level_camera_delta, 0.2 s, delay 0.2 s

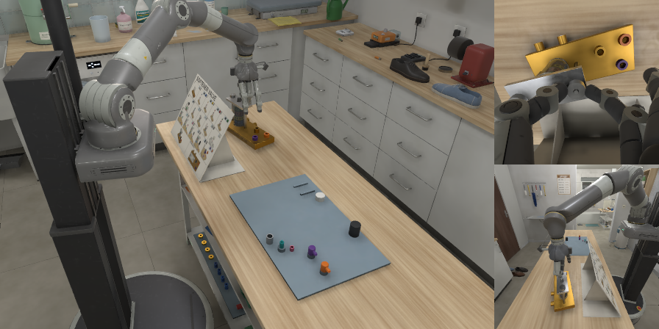R -9 764 1616, 0 100 0, 32 1 -95, 23, tips 0 -25 175, 30 98 175, 0 21 177, -30 96 176. Base. Camera 936, 0 57 82, 100 0 0

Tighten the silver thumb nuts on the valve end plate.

R499500500500579500485t500509497i500496501m500488496r500499500 B500500500
